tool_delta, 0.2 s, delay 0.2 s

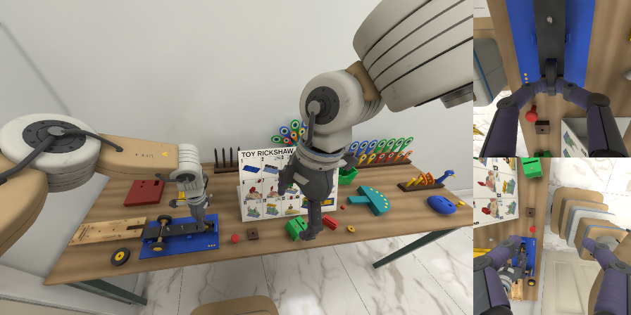R 118 305 180, -1 100 0, 21 0 -98, 85, tips 0 -51 146, 0 50 147. L -123 559 282, 1 100 -2, -13 2 99, 7, tips 0 11 145, 0 -13 146. Base. Head -7 41. Camera 1402, 0 66 75, 100 0 0

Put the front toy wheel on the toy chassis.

R500500500500500500499t500500500i500500500 L500501510500500500493t500471482i500544467 B500500500
